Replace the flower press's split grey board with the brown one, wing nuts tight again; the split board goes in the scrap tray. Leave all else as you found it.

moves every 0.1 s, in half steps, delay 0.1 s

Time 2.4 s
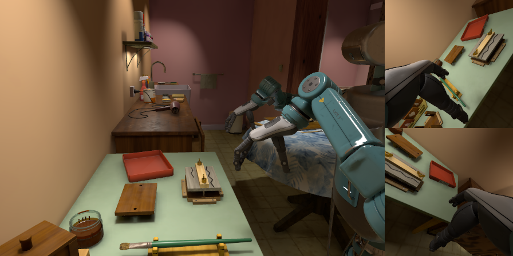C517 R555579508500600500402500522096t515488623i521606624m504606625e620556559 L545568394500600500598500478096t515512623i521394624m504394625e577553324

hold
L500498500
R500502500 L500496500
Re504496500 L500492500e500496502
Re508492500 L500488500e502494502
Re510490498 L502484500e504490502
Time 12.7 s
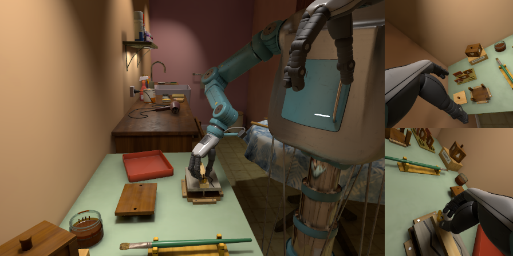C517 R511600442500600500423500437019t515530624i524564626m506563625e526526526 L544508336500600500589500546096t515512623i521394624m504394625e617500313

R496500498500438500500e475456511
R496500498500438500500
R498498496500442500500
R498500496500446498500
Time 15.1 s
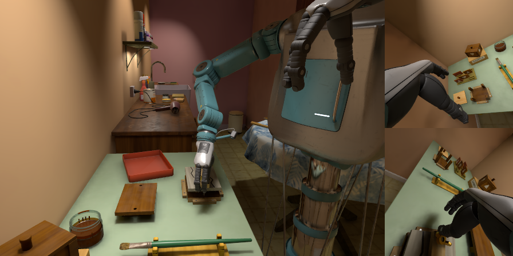C517 R513601431500600500464500407038t515520624i523572625m506573625e519520520 L544508336500600500589500546096t515512623i521394624m504394625e617500313

R492500544498512500500
R474502539500512500500
R461500524500514500500t499500500
R454500506500514500500t498500500
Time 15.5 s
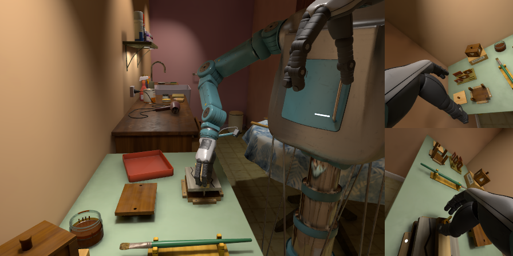C517 R511601439500600500455500411037t518521624i523572625m506573625e521519526 L544508337500600500589500546096t515512623i521394624m504394625e617500313

R457500486500512500500t497500500
R467498472500512500500t497501500
R484498461500512500500t497502500
R502500458500514500500
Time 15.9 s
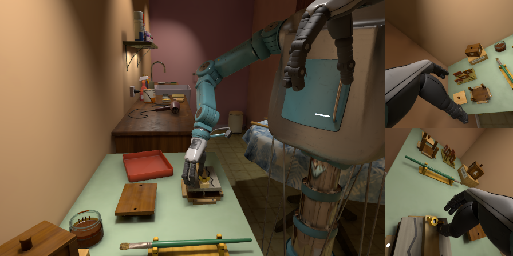C517 R503601435500600500446500416038t514520624i523572625m506573625e520521521 L544508337500600500589500546096t515512623i521394624m504394625e617500313

R522500465500514500500
R535500480500512500500t501502500
R540498500500512500500e512516501
R539500516500514502500t503501500e515510515
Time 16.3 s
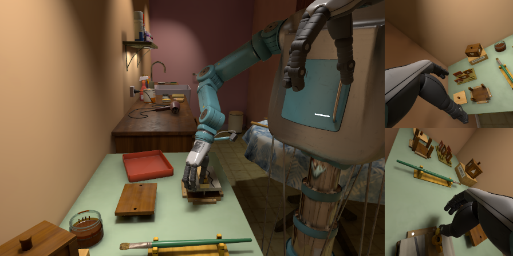C517 R509600430500600500438500422035t513523624i523572625m506573625e522526518 L544508336500600500589500546096t515512623i521394624m504394625e617500313

R528502535500514502500
R512502543500512500500
R488500545500512500500t501498500
R472500537500514500500
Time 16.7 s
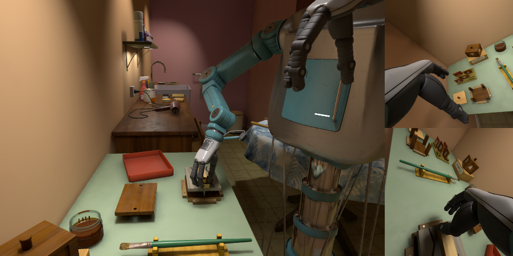C517 R512601437500600500431500427034t516523624i523572625m506573625e525525524 L544508336500600500589500546096t515512623i521394624m504394625e617500313

R459500522500514500500t499497500
R454500506500512500500
R457500484500512500500
R470500467500514500500t498501500
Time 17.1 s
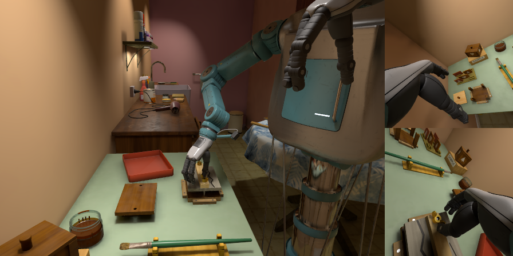C517 R504601441500600500425500434038t516520624i523572625m506573625e524525524 L544508337500600500589500546096t515512623i521394624m504394625e617500313

R490498458500514500500
R508498460500512500500
R525500471500512500500t501502500e501520470
R537500484500514500500e505518482
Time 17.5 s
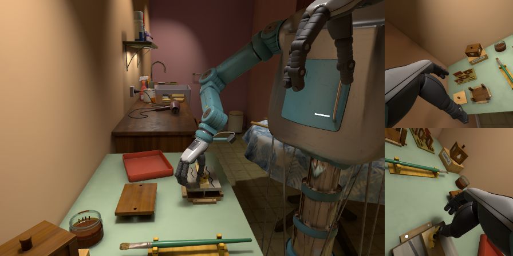C517 R502601433500600500419500442037t513520624i523572625m506573625e524529517 L544508336500600500589500546096t515512623i521394624m504394625e617500313

R542500502500514500500
R539500520500512500500t502500501
R524500539500512500500
R506502548500514500500
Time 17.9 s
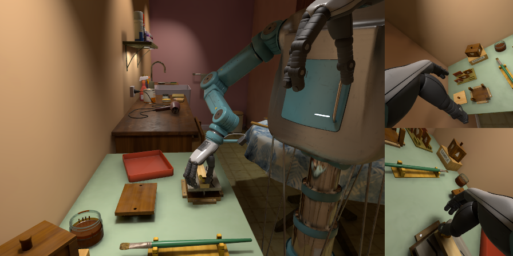C517 R510600434500600500413500450035t515523625i523572625m506573625e526531519 L544508336500600500589500546096t515512623i521394624m504394625e617500313

R486502545500514500500t500499500
R472500533500512500500
R459498516500512500500t499499499
R456500500500514500500
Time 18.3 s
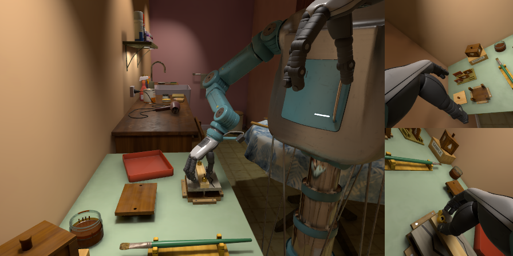C517 R507600443500600499409500459036t516522625i523572625m506573625e527529523 L544508337500600500589500546096t515512623i521394624m504394625e617500313

R463500480500514500500
R474500467502512500500e488510459
R494500462502512502500e492516454
R512498461500514502500e500520458
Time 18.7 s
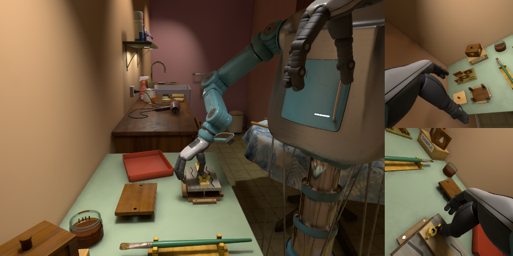C517 R500600438500600500405500468037t515521624i523572625m506573625e525531516 L544508336500600500589500546096t515512623i521394624m504394625e617500313

R531500472500514500500
R539500488500512500500
R543500510500512500500
R535498526500514500500
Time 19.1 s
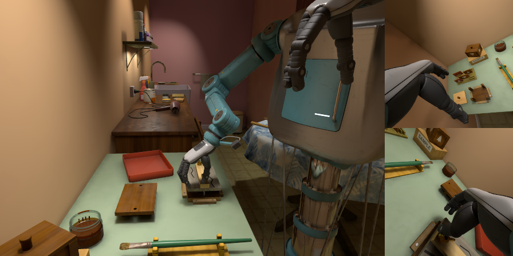C517 R507600434500600500403500477037t515521624i523572625m506573625e528536512 L544508336500600500589500546096t515512623i521394624m504394625e617500313

R518500539500514500500
R500502544500512500500
R488500537500512500500
R481500525500512500500
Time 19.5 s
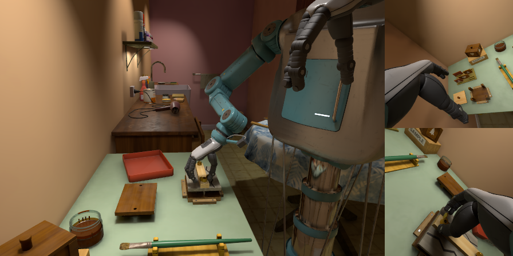C517 R509600442500600500401500487037t515521624i523572625m506573625e530535518 L544508337500600500589500546096t515512623i521394624m504394625e617500313

R487500513500508500500
hold
hold
hold
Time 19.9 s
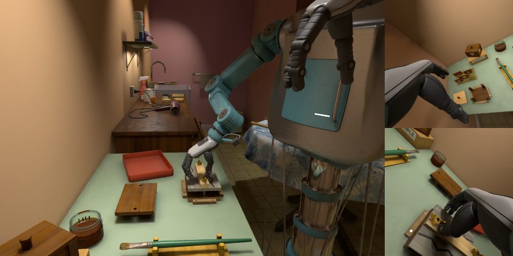C517 R507600445500600500400500492037t515521624i523572625m506573625e530535518 L544508336500600500589500546096t515512623i521394624m504394625e617500313

R502500498500482500500t500504500i500496500m500496500
R504500498500466500500i500499500m500498499e487476521
R504500498500460500500t500501500m500498500
R506500496500462500500t500501500i501500500m500499500
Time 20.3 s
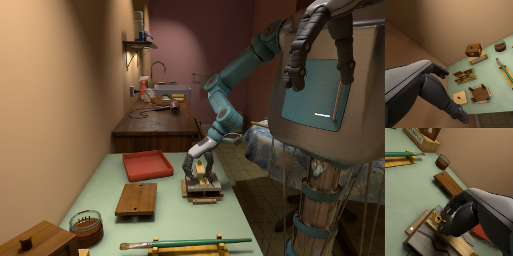C517 R508600444500600500403500476031t515524624i523570625m506570625e528531522 L544508336500600500589500546096t515512623i521394624m504394625e617500313

R517500487500474500500t500504500i500497500m500497500
R527500481t500504500i500496500m500496500
R521500483t500504500i500496500m500495500
Rt500504500i500496500m500495500
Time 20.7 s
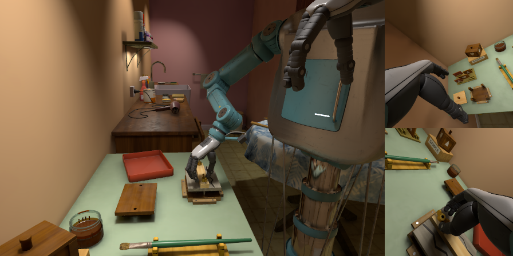C517 R512600441500600500408500461026t515527624i524568625m506567625e528532521 L544508336500600500589500546096t515512623i521394624m504394625e617500313

Ri500496500m500495500
Rt500503500i500496500m500495500
Rt500503500i500496500m500495500
Rt500503500i500496500m500495500
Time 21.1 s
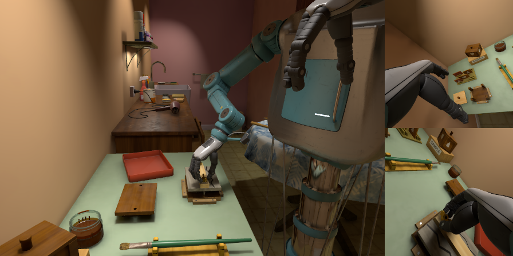C517 R512600441500600500408500462017t515530624i524563625m506561625e528532521 L544508337500600500589500546096t515512623i521394624m504394625e617500313

Rt500504500i500496500m500495500
Rt500504500i500495500m500495500
Rt500499500i500495500m501500500
Rt500502499i500499499m500499499
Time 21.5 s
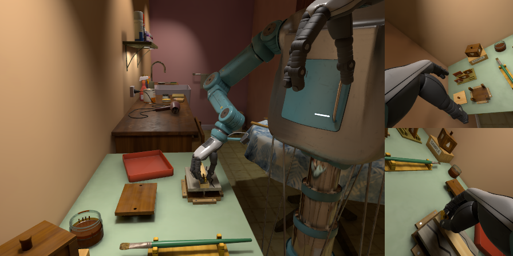C517 R512600441500600500408500462011t515532625i524559626m506557626e528532521 L544508337500600500589500546096t515512623i521394624m504394625e617500313

Rt500506498i499499499m500497498
Rt501509498i499499499
Ri499498499
Rt500507498i500497499
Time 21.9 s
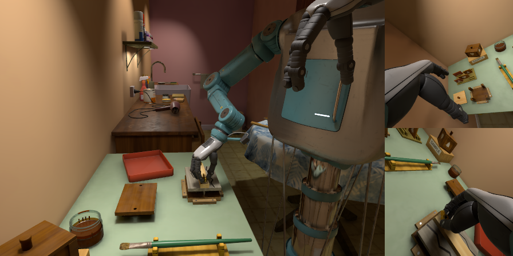C517 R512600441500600500408500462009t516534624i524559625m506557625e528532521 L544508337500600500589500546096t515512623i521394624m504394625e617500313

hold
hold
R500494500
R500490500
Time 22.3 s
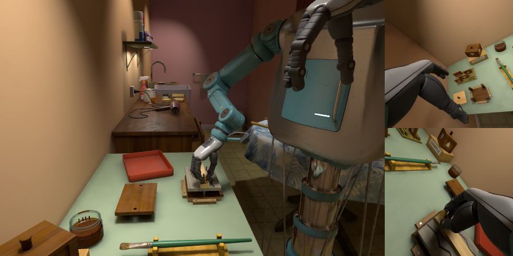C517 R512600441500600500408500462009t516534624i524559625m506557625e528532521 L544508337500600500589500546096t515512623i521394624m504394625e617500313

R500488500
R500490500
R500494500
hold
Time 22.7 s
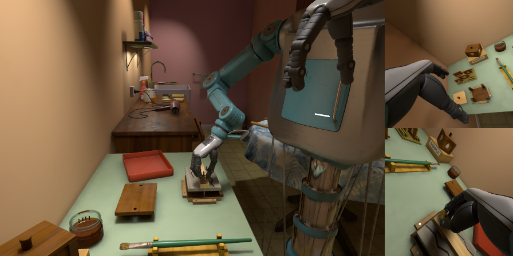C517 R512598441500600500408500462009t516534624i524559625m506557625e528531522 L544508336500600500589500546096t515512623i521394624m504394625e617500313

hold
R500482490500504500500
R499468474500510500500
R497472442500518500500e487520435
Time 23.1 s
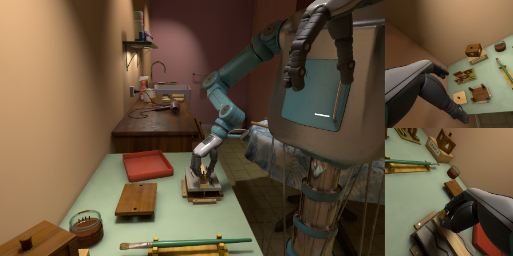C517 R512595440500600500407500464009t516534624i524559625m506557625e527532519 L544508337500600500589500546096t515512623i521394624m504394625e617500313

R498490416500522500500
R498522412500524500500
R498556428500524500500
R500582458500524500500t500507498i499496499m500496498
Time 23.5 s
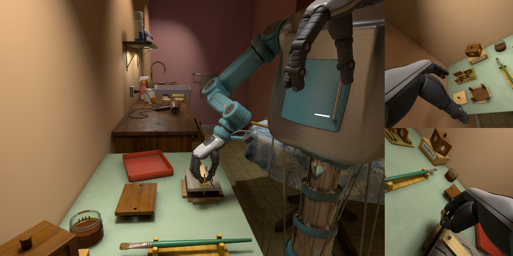C517 R511597423500600500402500479009t516534624i524559625m506557625e529540499 L544508336500600500589500546096t515512623i521394624m504394625e617500313

R501592484500522500500t500508498e534530454
R500578498t500509498i499495499m500495498e525520473
R500556502500504502500e517512487
R500540502t500509497e512510493
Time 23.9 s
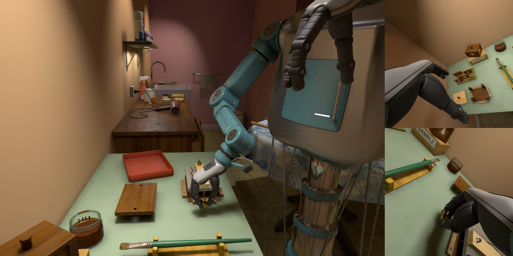C517 R511614420500600500400500491008t516534624i524559625m507556625e534545492 L544508336500600500589500546096t515512623i521394624m504394625e617500313

R500528500t500506498i499497499m500497499e508506496
R500514500t500502500i500499500m500499500
Rt500499500i500501500m500501500
Rt500499500i500502500m500501500
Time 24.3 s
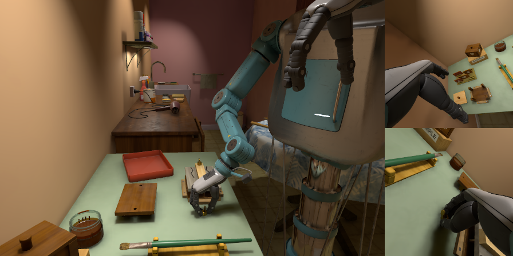C517 R511618419500600500400500492009t516534624i524559626m507557626e535546491 L544508337500600500589500546096t515512623i521394624m504394625e617500313

Rt500498500i500502500m500502500
Rt500497500i500503500m500503500
Rt500493500i500506500m500508500
Rt500490500i500509500m500511500
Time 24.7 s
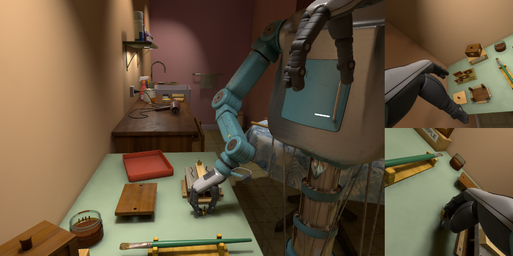C517 R511618419500600500400500492013t516532624i524561625m507559625e535546491 L544508337500600500589500546096t515512623i521394624m504394625e617500313

R500502502t499490500i499509499m499511499
Rt499491500i499507499m499509499
Ri499503500m500503500
Ri500499501m500498501
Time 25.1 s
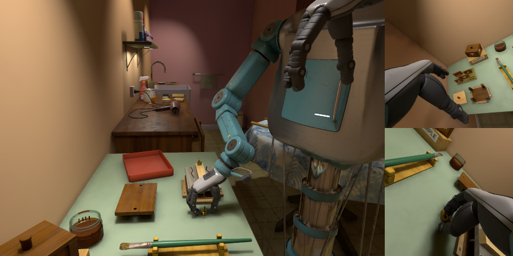C517 R511618420500600500400500492033t515523624i523571624m506572624e535546491 L544508336500600500589500546096t515512623i521394624m504394625e617500313

Rt499497501i501497501
Rt500499501i501500500m500499500
Rt500501500i500499500m500499500
R500498500t500504500i500499500m500499500
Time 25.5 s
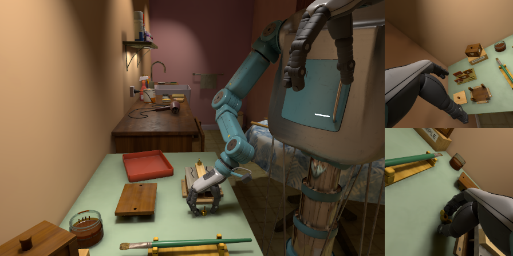C517 R511618420500600500400500492033t515521624i524570625m506569625e535546491 L544508337500600500589500546096t515512623i521394624m504394625e617500313

R500478500i500499500m500499500
R500452500500498500500t500502500i500501500m500501500
R500430500500492500500t500499500m500502500
R498416502500486500500t500502500i500497500m500497500e467472528
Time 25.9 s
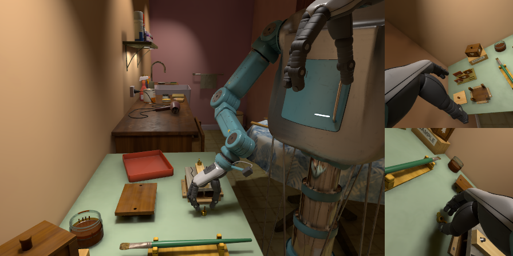C517 R511609420500600500401500489031t515524624i524570625m506570625e533544494 L544508336500600500589500546096t515512623i521394624m504394625e617500313

R497408516500482500500t500505500i500495500m500495500e462464542
R498412536500480500500t500505500i500495500e465460560
R495438566500478500500t500504500i500496500m500497500e474458585
R495466592500478498500t500503499m500498499e487452609
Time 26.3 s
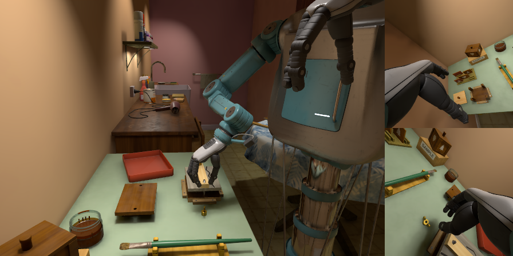C517 R511592427499600500403499475022t515528624i524565625m506565625e526536507 L544508336500600500589500546096t515512623i521394624m504394625e617500313

R493488604500478498500t501513496i499493498m500493497e500446618
R493496606500478500500t500502500i500498500m500499500e510438616
R495502608502478500500t501509498i499495499m500496499e515430609
R493500608500478500500t499494502i500503501m500503502
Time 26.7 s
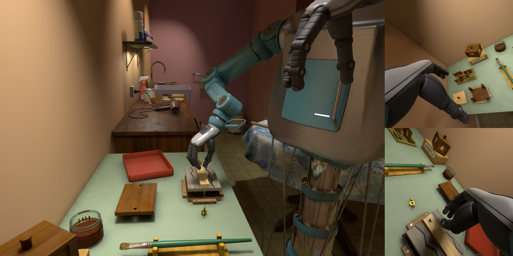C517 R509590450500600500409500459012t515534623i524561625m506561624e527523531 L544508337500600500589500546096t515512623i521394624m504394625e617500313

R493502608500480500500
R493504606500480500500
R495510592500482498500t500497501
R495516570500484498500m500501500
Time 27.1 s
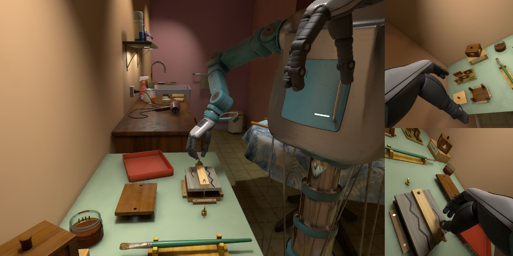C517 R508591472500600500416500446018t515530624i523563625m506563625e534506549 L544508337500600500589500546096t515512623i521394624m504394625e617500313

R496516538
R499514514
hold
hold
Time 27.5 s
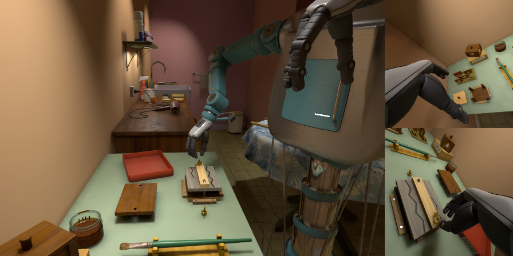C517 R508594477500600500418500443019t515529625i523563625m506564625e536503551 L544508336500600500589500546096t515512623i521394624m504394625e617500313

hold
R502508496
R504518496500502500500
R502528498
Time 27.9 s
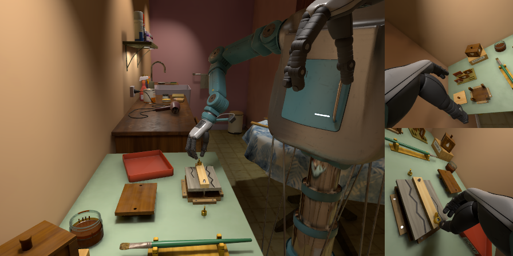C517 R508596476500600499418500443019t515529625i523563625m506564625e535505550 L544508336500600500589500546096t515512623i521394624m504394625e617500313

R500532500500496500500
R500522498500474500500
R498508498500450500500
R496500498500438500500
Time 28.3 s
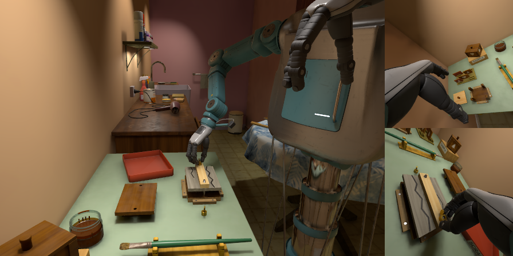C517 R508600476500600500434500425019t515529625i523563625m506564625e535506549 L544508337500600500589500546096t515512623i521394624m504394625e617500313

R498500498500438500500
R498500498500442500500
R500500496500448500500
R500500494500458500500t497502499i501499500
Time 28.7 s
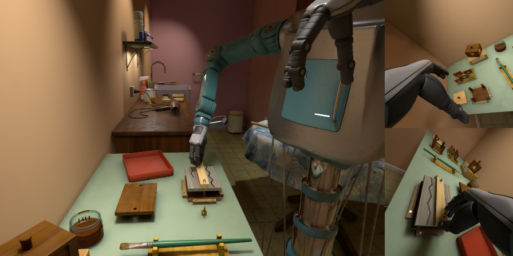C517 R508600476501600500465500406022t518528625i523564626m506564625e530501547 L544508337500600500589500546096t515512623i521394624m504394625e617500313

R502500496500466500500t496503499
R502500496500468500500t495504499
R498498498500476500500t495505499
R496498502t496505499
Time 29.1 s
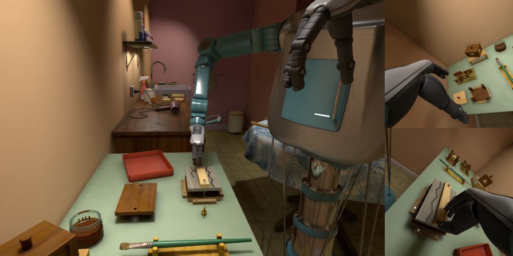C517 R507600475500600499486499401020t515529625i524564626m506564625e519492538 L544508336500600500589500546096t515512623i521394624m504394625e617500313

Rt496505499
hold
hold
R496502496500502500500t499499500i500503500m500502500
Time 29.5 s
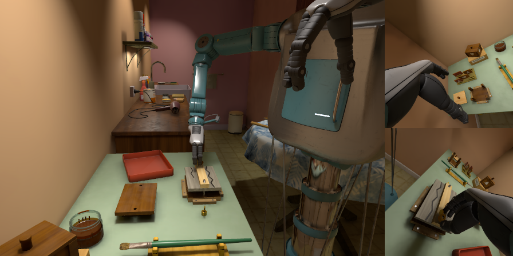C517 R508600476500600499487500401018t513531624i524564626m506564625e519492537 L544508337500600500589500546096t515512623i521394624m504394625e617500313

R486504493500508500500t499501500i499500500m501500500
R479506487502512500500t500494500i500505500m500505500
R477504479500514500500t500497499i500501500m500502500
R482502465500514500500t501494499i500505500m500505500
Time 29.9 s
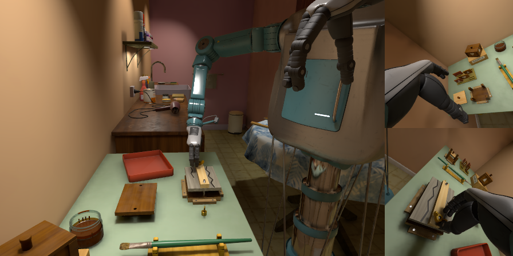C517 R504601473501600500479500402026t513526624i524567626m506567625e520495538 L544508337500600500589500546096t515512623i521394624m504394625e617500313

R490502454500512500500t501493499i500505500m500505500
R508500458500512500500
R524498467500514502500t502496500
R533498486500514502500
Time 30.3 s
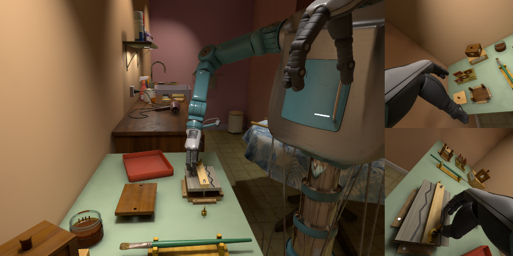C517 R505601465501600501470501405038t513519623i524572626m507572625e524505540 L544508336500600500589500546096t515512623i521394624m504394625e617500313

R538498504498514502500t503500501
R535498522498514500500t503501501
R530502539500512498500t504501501
R514508547500512498500
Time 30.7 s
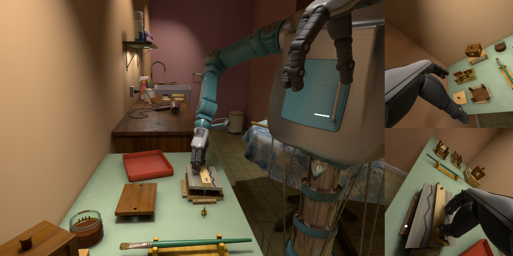C517 R510599468499600499459499409034t517527623i523581626m507572625e531507546 L544509336500600500589500546096t515512623i521394624m504394625e617500313

R495510552502512498500i501491499
R476512545502512498500t498490501i501488498
R463510530502510498500t495489501i501486498
R458508508504510500500t491488501i501488498
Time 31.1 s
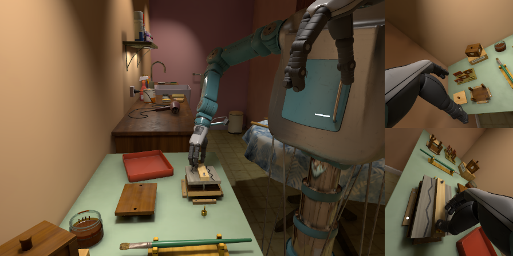C517 R507600473500600498452499412031t526525623i524572625m507572625e533505548 L545508336500600500589500546096t515512623i521394624m504394625e617500313

R453508490504512500500t489489502
R463508474502512502500t485494501i501500500
R478506467500512504500t483500500i500505501
R501506470500510504500t481508499e495522484
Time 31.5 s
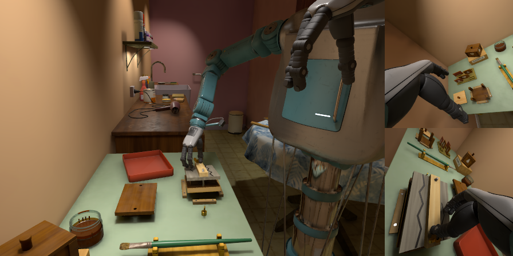C517 R502600468501600500443501418046t526509625i525568624m507572625e531509544 L545508336500600500589500546096t515512623i521394624m504394625e617500313

R519504479500510504500t480510499i499504501
R528502495500510502500t481510498
R539500510498510500500t497506499
R531500526500512500500t505503500i500501500
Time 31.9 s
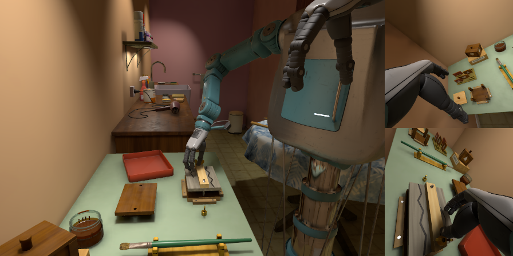C517 R507601466500600500436500423033t506524623i524572625m507572625e532512545 L544508337500600500589500546096t515512623i521394624m504394625e617500313

R520500541500512500500t508498501
R502500548500512500500t507493502
R480500543500512500500t504496501
R463502528500514500500t502496501
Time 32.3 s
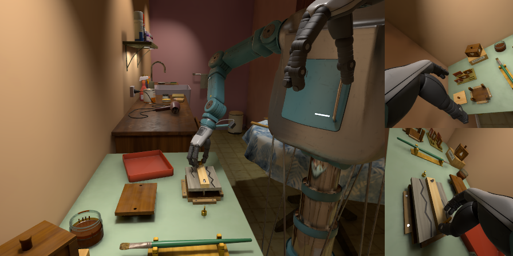C517 R508600475500600500429500429035t517522624i524572625m507572625e536508549 L545508337500600500589500546096t515512623i521394624m504394625e617500313

R454500510500514500500
R456500492500512500500t499499500
R465500474500512500500t498501500
R482498463500512500500
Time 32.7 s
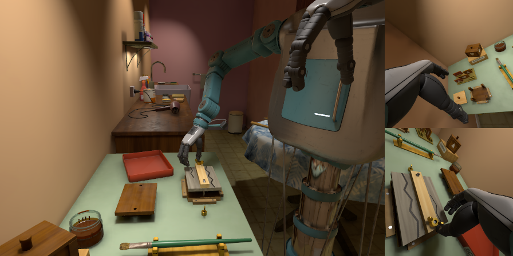C517 R500601474500600499423500437040t516518625i524572625m507572625e534510547 L544508337500600500589500546096t515512623i521394624m504394625e617500313

R500498458500512500500t498503499
R518498463500514500500t500504499
R535500476500514500500t501504499
R542500494500512500500
